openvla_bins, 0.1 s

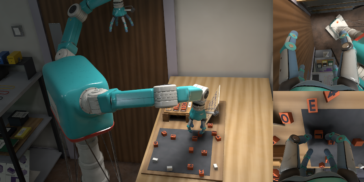R 303 190 1699, 2 86 52, -86 28 -43, 51, tips 0 -32 123, 32 0 123, 0 32 123, -32 0 123. L -91 -386 2043, 11 86 50, 44 41 -80, 126, tips 0 73 123, 73 0 123, 0 -73 123, -73 0 123. Base. Camera 1092, -11 -86 -50

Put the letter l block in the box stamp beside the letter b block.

128 130 130 128 128 128 102 128 128 128 128 128 128 128 128 128 128 128 128 128 128 128 128 128 128 255 128 128 128 128 128 128 128 128 128 128 128 128 128 128 128
